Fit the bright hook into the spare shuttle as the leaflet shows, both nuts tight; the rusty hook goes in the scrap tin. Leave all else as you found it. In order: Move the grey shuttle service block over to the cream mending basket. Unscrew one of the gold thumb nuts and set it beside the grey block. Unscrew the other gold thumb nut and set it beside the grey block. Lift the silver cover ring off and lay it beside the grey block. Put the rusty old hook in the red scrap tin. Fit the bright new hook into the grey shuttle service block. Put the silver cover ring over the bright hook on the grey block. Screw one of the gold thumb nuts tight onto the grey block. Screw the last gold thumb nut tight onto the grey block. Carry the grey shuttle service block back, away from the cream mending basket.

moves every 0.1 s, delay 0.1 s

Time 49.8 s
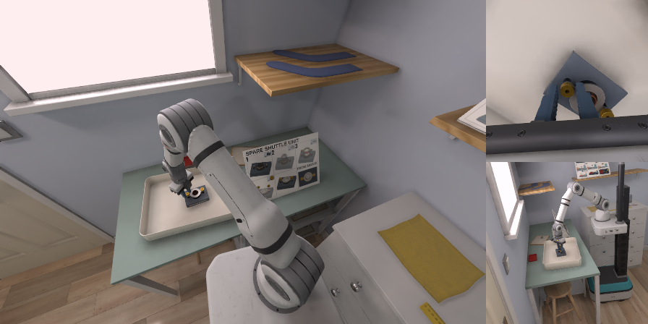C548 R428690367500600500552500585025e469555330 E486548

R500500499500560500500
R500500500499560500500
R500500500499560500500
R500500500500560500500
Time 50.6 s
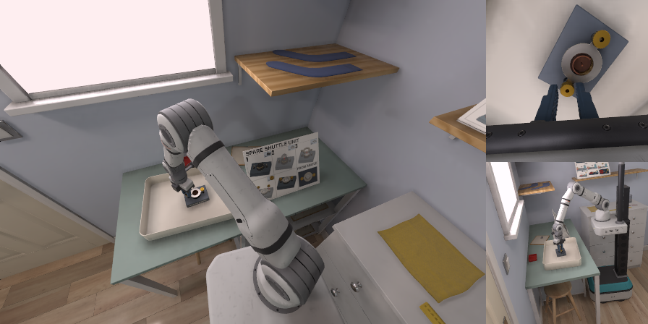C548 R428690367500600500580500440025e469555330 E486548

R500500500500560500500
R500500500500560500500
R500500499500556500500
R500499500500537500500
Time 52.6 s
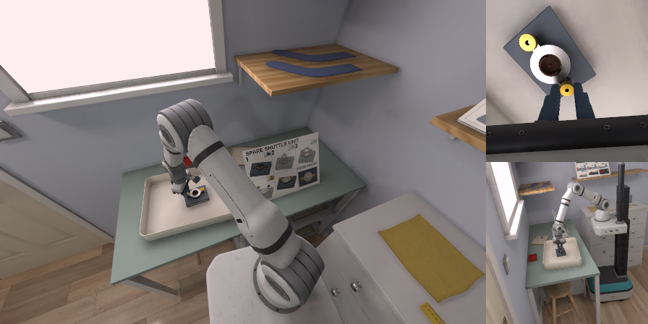C548 R428690367500600500486500401019e469555330 E486548

R500500500500454500500
R501500500500441500500
R501500500500440500500
R501500500500440500500
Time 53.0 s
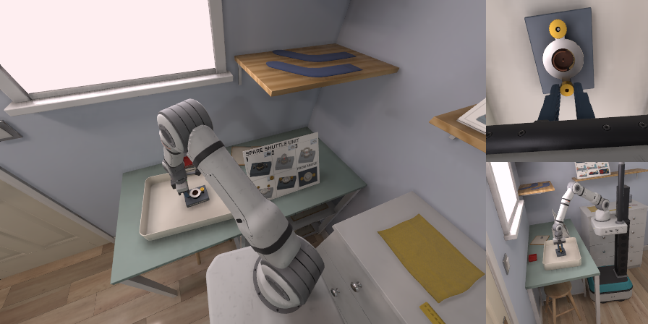C548 R428690367500600500545500411019e469555330 E486548

R500500500501440500500
R500500500501440500500
R500500501500440500500
R500500501500440500500
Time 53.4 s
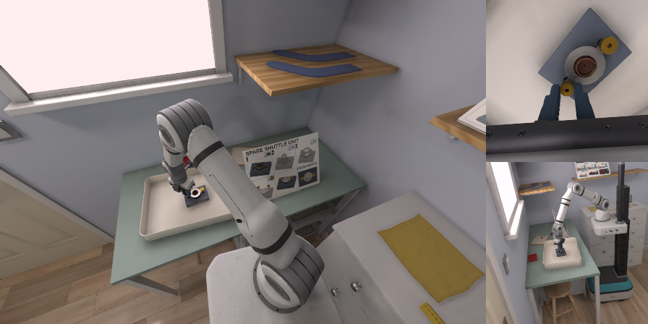C548 R428690367500600500596500474019e468555330 E486548

R500500501500440500500
R500500501501439501500
R500500501500440501500
R499500500500440500500
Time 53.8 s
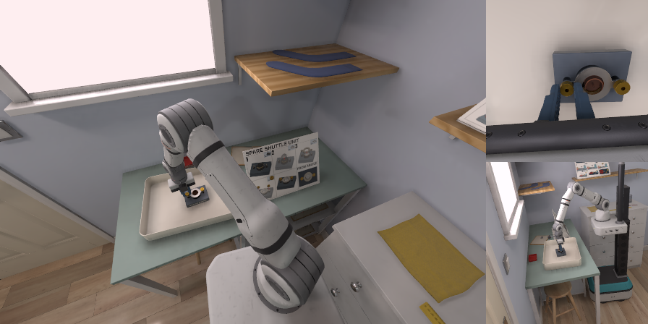C548 R429690367500600500584500554019e469555330 E486548

R499500500501440500500
R499500500501440500500
R499500500500440501500
R499500500500440500500
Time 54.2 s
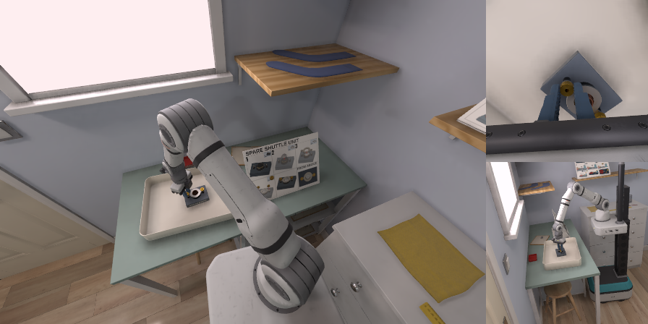C548 R429690367500600500517500599019e469555330 E486548

R499500500500440500500
R499500500501439500500
R499500499500439501500
R499500499500440501500
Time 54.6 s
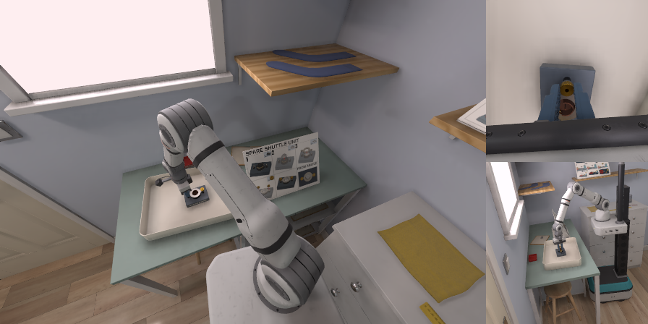C548 R429690367500600500438500578019e469555330 E486548

R499500499500440501500
R499500499501440500500
R500500499501440500500
R500500499500440501500
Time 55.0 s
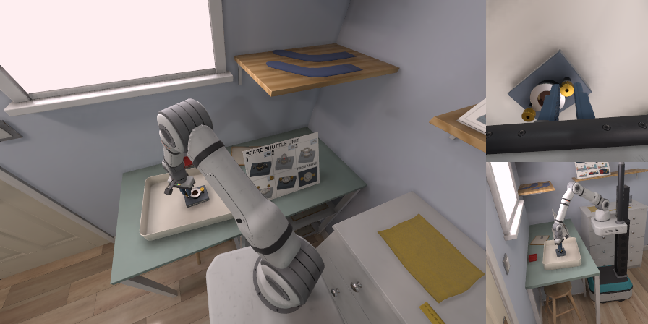C548 R428690367500600500400500507019e469555330 E486548

R500500499499444500510
R500500499500463500506
R500500499500484500500
hold
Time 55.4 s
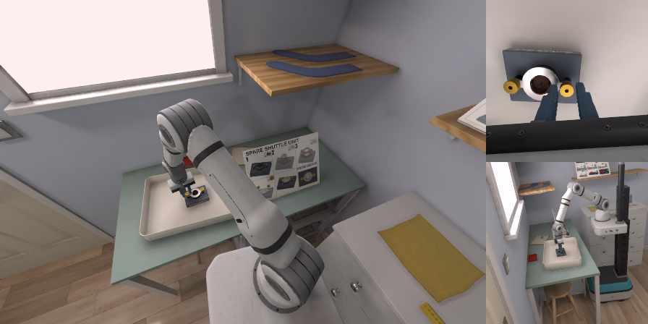C548 R428690367500600500416500446025e469555330 E486548

hold
hold
R500499500500524500500
R500499500500547500500
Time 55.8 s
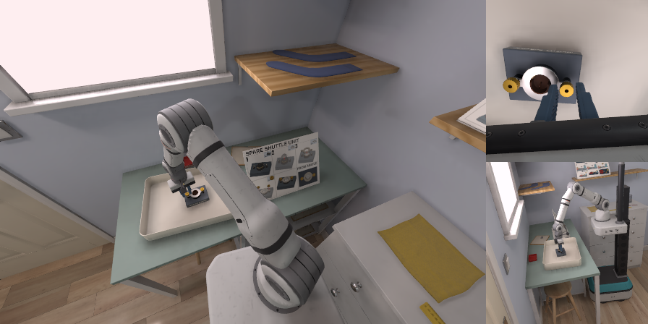C548 R428690367500600500415500447025e469555330 E486548

R500499500500559500500
R501500500500560500500
R501500500500560500500
R500500500499560500500
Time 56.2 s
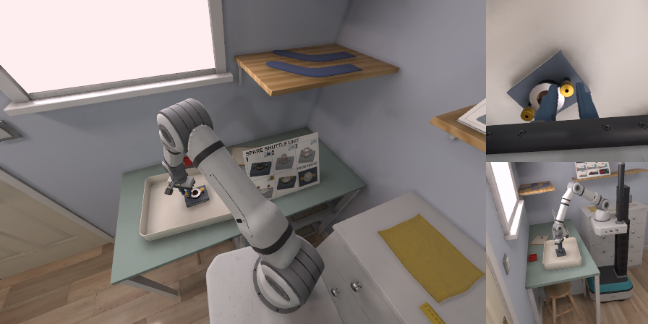C548 R429690367500600500403500524025e469555330 E486548

R500500500499560500500
R500500500500560500500
R500500499500560500500
R500499499500560500500
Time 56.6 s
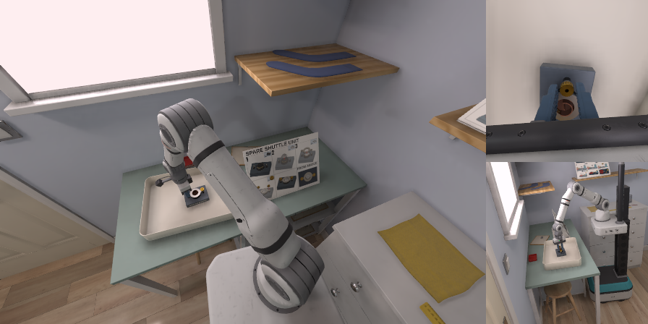C548 R429690367500600500453500588025e469555330 E486548

R500499500499560500500
R500500500499560500500
R500500500499560500500
R500500500500560500500
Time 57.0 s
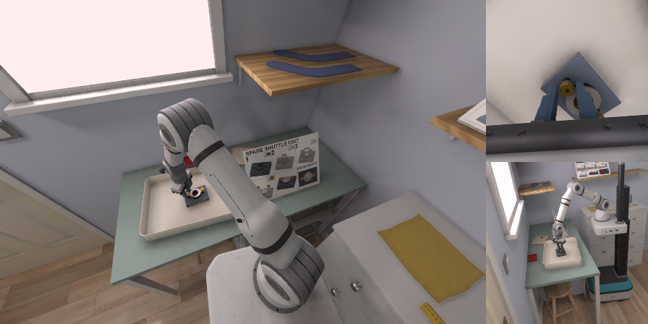C548 R429690367500600500534500594025e469555330 E486548

R500499500500560500500
R500500500500560500500
R500500500499560500500
R500500500499560500500
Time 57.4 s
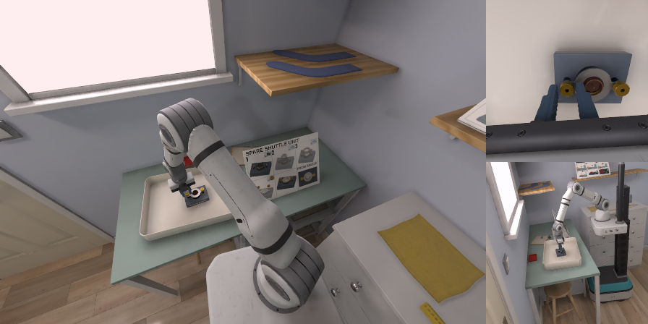C548 R429690367500600500592500538025e469555330 E486548

R500500500499560500500
R500500500500560500500
R500500500500560500500
R500499500500560500500
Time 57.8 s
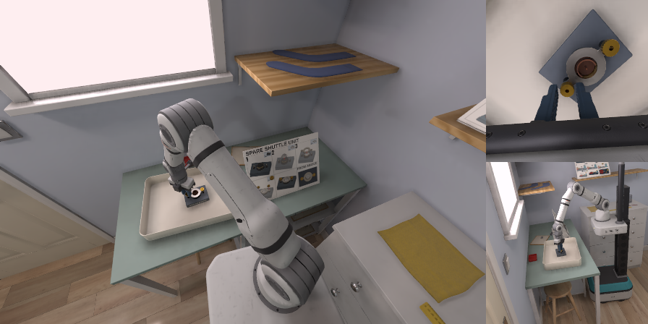C548 R429690367500600500590500457025e469555330 E486548

R500499500499561500500
R500499500499561500500
R501500500500560500500
R501500499500556500500
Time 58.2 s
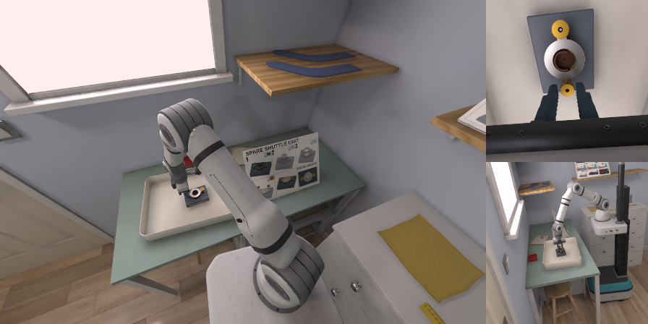C548 R428690367500600500528500404025e469555330 E486548

R500500499500537500500
hold
hold
R500500500500500500488
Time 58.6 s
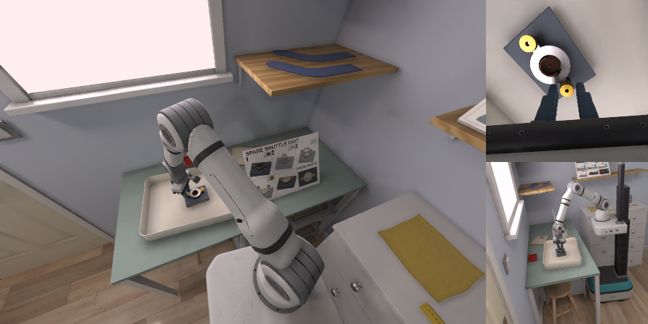C548 R429690367500600500486500401025e469555330 E486548

hold
hold
hold
hold
hold
R500499500500500500493
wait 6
R500499500500477500500
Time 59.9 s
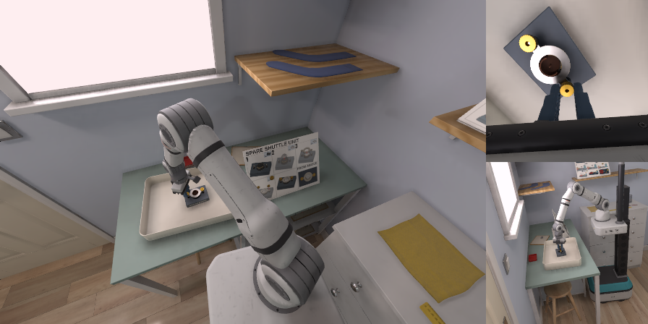C548 R429690367500600500486500401019e469555330 E486548

R500499500500453500500
R500499500500441500500
R500499500500440500500
R500499500500440500500
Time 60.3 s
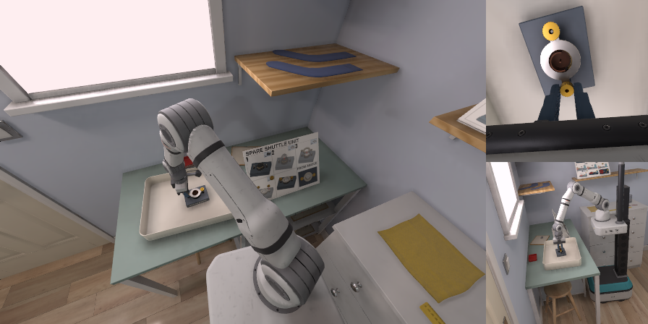C548 R429690367500600500536500407019e469555330 E486548

R500499500500440500500
R500499500500440500500
R500499500500440500500
R500499500501440501500
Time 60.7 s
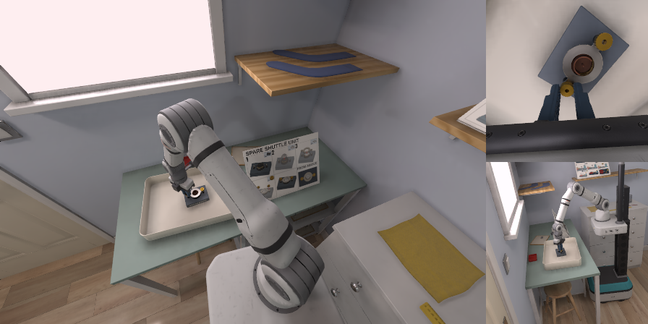C548 R429690367500600499593500463019e469555330 E486548

R500499500501440501500
R500499500500439500500
R500499500500439500500
R500499500500440500500
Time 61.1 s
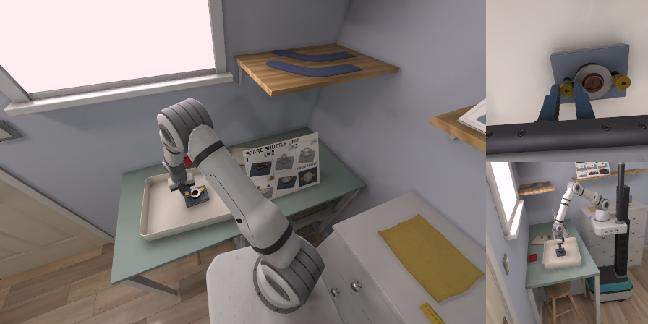C548 R429690367500600500589500545019e469555330 E486548

R500499500501440500500
R500499500500440500500
R500499500500440500500
R500499500500440500500
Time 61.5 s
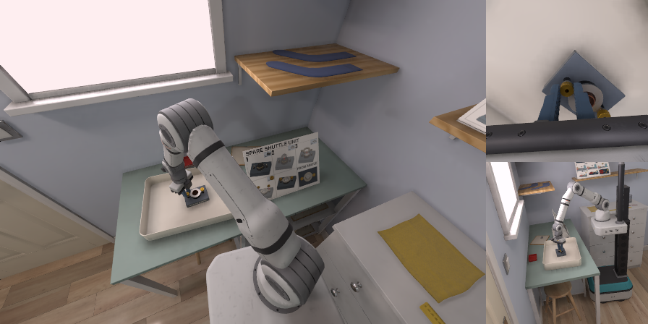C548 R429690367500600500527500596019e469555330 E486548

R500499500500440501500
R500499500500440501500
R500499500501440501500
R500499500501440500500
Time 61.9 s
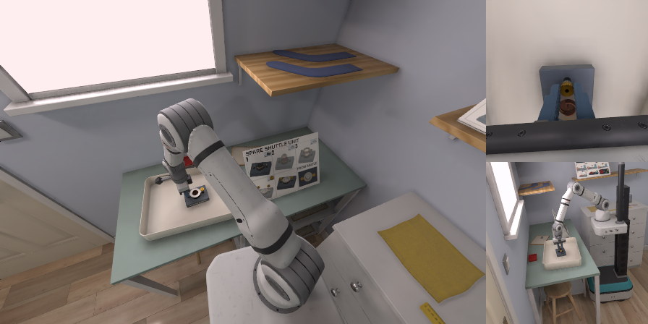C548 R429690367500600499438501579019e469555330 E486548

R500499500501439500500
R500499500500439500500
R500499500500440500500
R500499500500440500500
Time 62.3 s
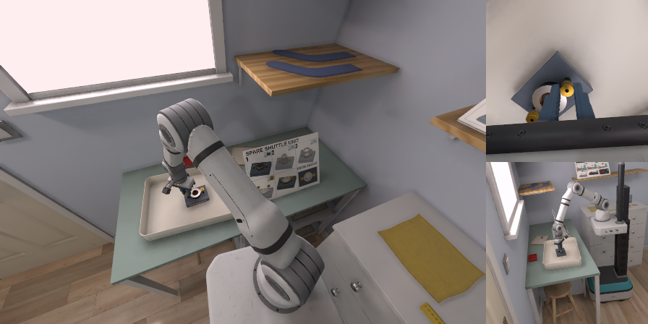C548 R429690367500600500401500517019e469555330 E486548

R500499500500444501510
R500499500500463501506
hold
R500499500500497500500
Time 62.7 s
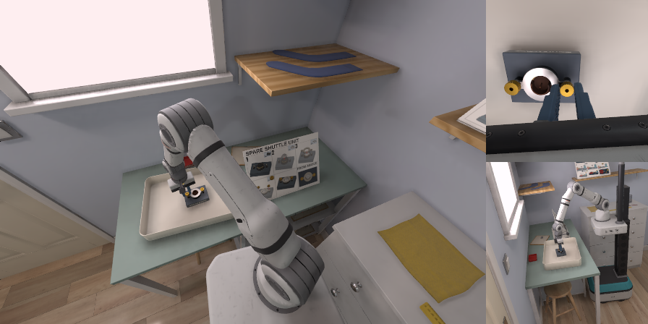C548 R428690367500600500415500448024e469555330 E486548

hold
hold
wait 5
R500501499
hold
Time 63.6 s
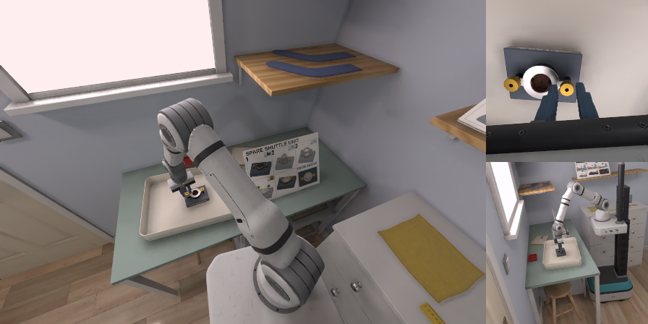C548 R428689367500600500416500446025e469555330 E486548

hold
hold
R501499500500523500500
R500500500500547500500
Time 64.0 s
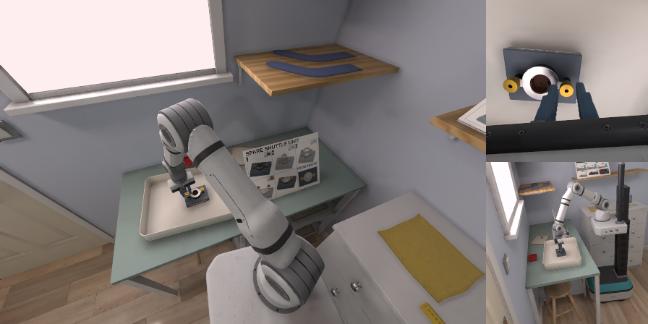C548 R428690367500600500415500447025e469555330 E486548

R500500500500559500500
R500500500500560500500
R500499500500560500500
R500499500500560500500
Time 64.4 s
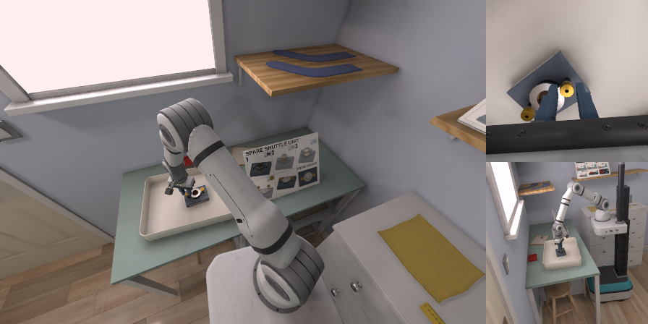C548 R429690367500600500403500524025e469555330 E486548

R500500500500560500500
R500500500499560500500
R500500500499560500500
R500500500500561500500
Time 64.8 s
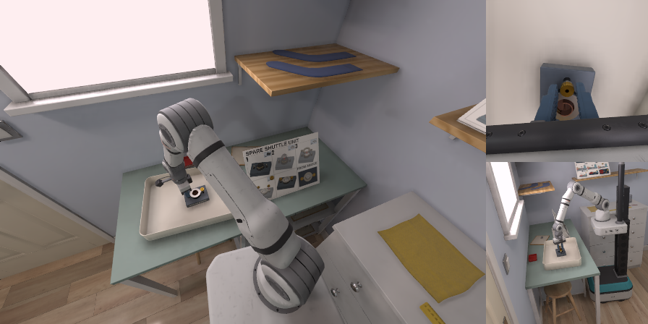C548 R428690367500600500462500593025e469555330 E486548

R501500500500561500500
R500499500500560500500
R500499500499560500500
R500500500499560500500
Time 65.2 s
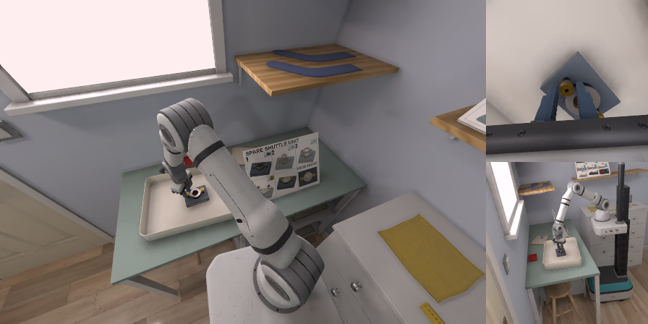C548 R428690367500600501534499594025e469555330 E486548

R500500500500560500500
R500500500500560500500
R500500499500560500500
R501500499499560500500
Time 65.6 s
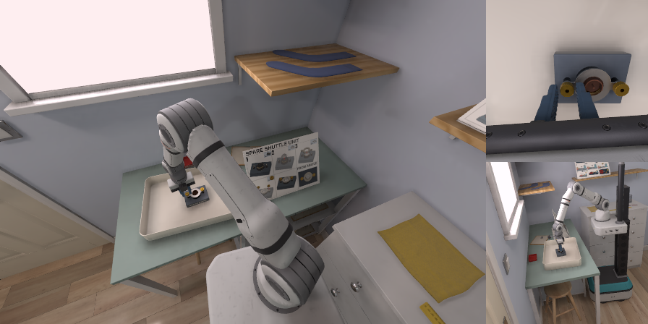C548 R428690367500600500592500538025e469555330 E486548

R500500500500560500500
R500499500500561500500
R500499500500560500500
R500499500500560501500
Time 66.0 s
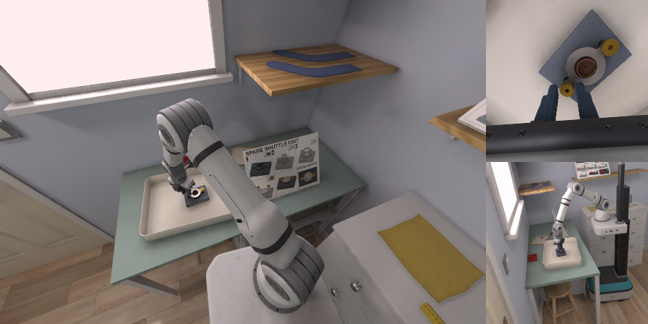C548 R429690367501600500590500457025e469555330 E486548

R500500500500560500500
R500500500500560500500
R500500500500560500500
R500500500500557500500
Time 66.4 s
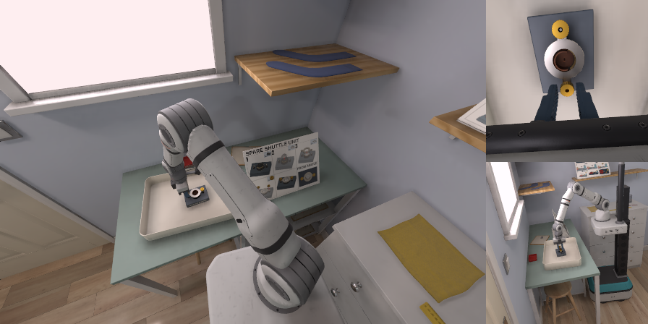C548 R429690367500600500529500404025e469555330 E486548

R500500499500537500500
R500500500500515500500
hold
R501499500500500500488
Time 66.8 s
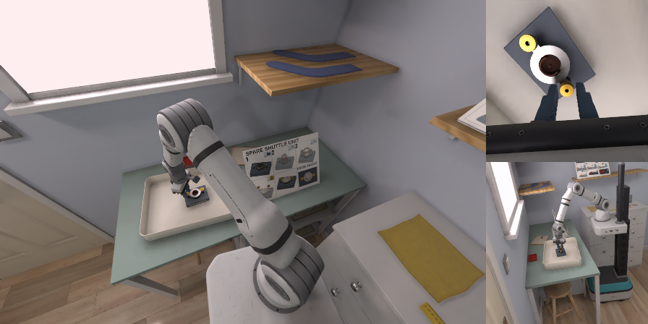C548 R429690367500600500485500401025e469555330 E486548

hold
hold
hold
hold
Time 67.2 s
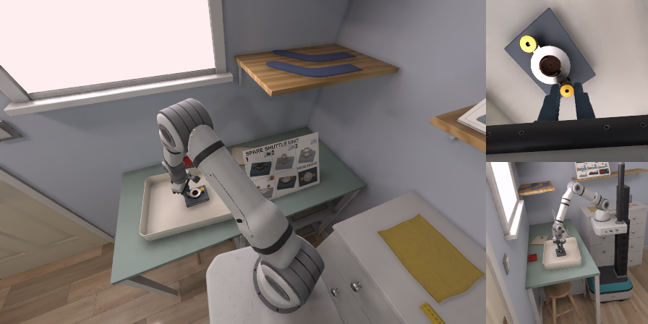C548 R429690367500600500485500401019e469555330 E486548

hold
R500500500500500500493
R500500500500500500504
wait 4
R500500500500477500500
R500500500500454500500
R500500500500441500500
R500500500501440500500
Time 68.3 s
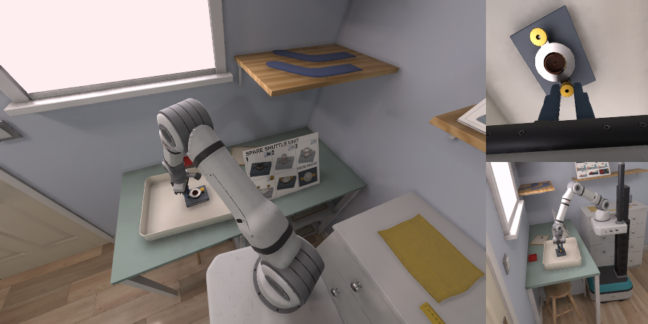C548 R429690367500600500515500401019e469555330 E486548

R500500500501440501500
R500500500500440500500
R500500499500440500500
R500500499500439500500
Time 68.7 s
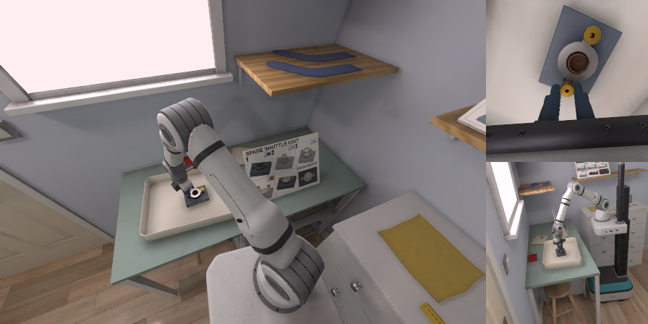C548 R429690367500600500583501444018e469555330 E486548

R500500499500440500500
R500500499500440500500
R500500499501440500500
R500500500501439500500
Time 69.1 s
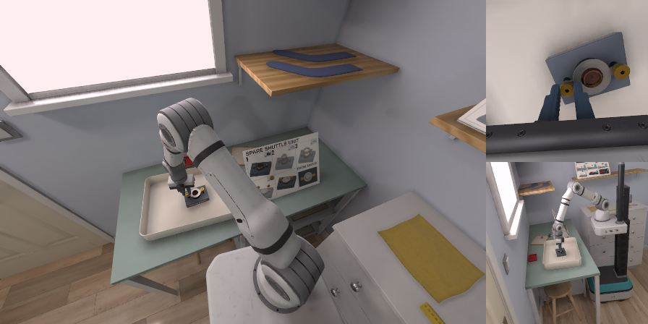C548 R428690367500600500597500525018e469555330 E486548

R500500500500439500500
R500500500500440500500
R500500500501440500500
R500500500501440500500
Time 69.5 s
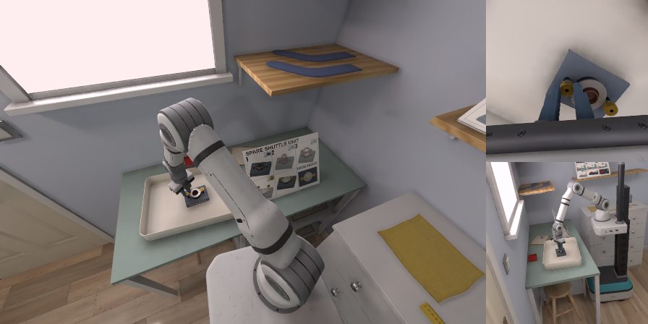C548 R429690367499600500537500593018e469554330 E486548

R500500500501440500500
R500500500501440500500
R500500500501440500500
R500500500501439499500
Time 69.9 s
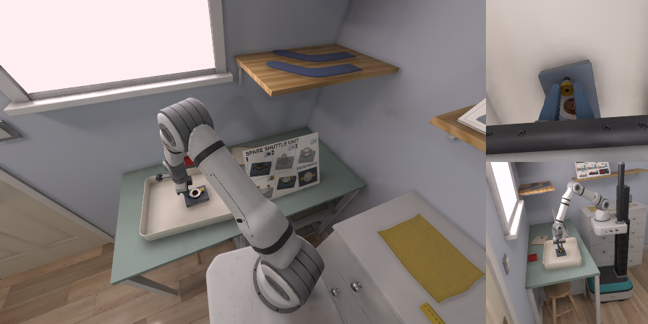C548 R429690367499600500466500594018e469554330 E486548

R500500500501439499500
R500500500501440500500
R500500499500440500500
R500500499500440500500
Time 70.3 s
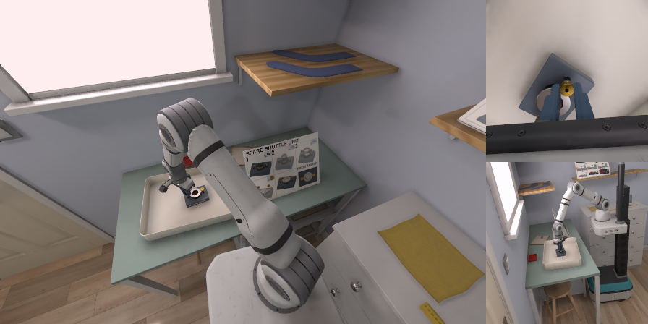C548 R429690367500600500407500537018e469555330 E486548

R500500499500440500500
R500500499500444500510
R500500499500463500507
R500500500500484500500
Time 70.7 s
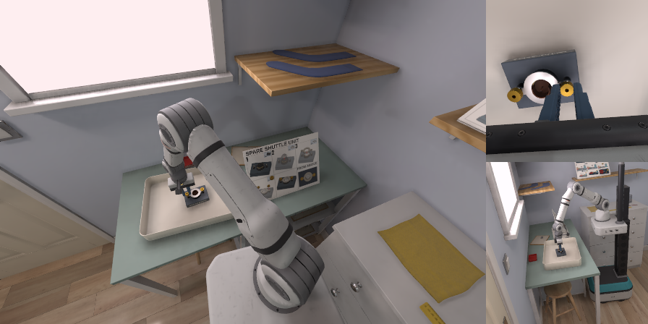C548 R428690367500600500409500458018e469555330 E486548

R500500500
hold
hold
R500500500500524500500
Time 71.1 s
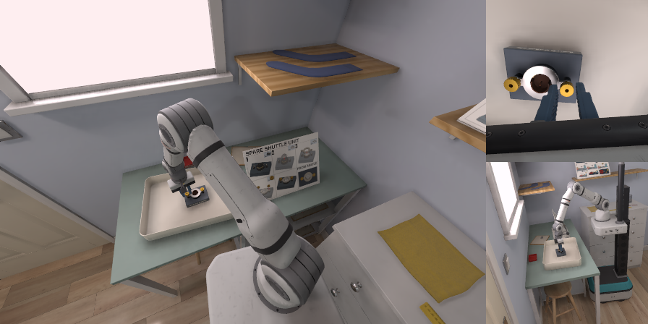C548 R428690367500600500416500445025e469555330 E486548

R500500500500547500500
R500500500500559500500
R500499500500560500500
R500499500500560500500
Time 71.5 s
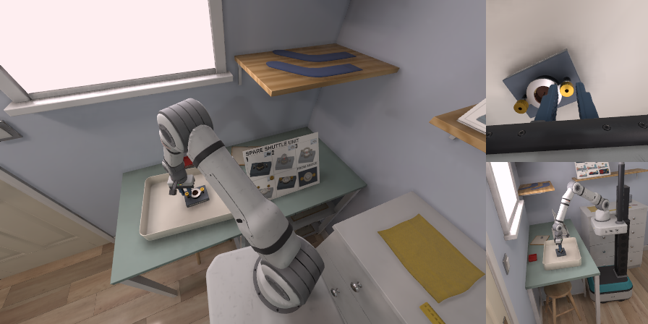C548 R428690367500600500400500503025e469555330 E486548

R500500500500560500500
R500500499499560500500
R500500499499560500500
R500499500500560500500
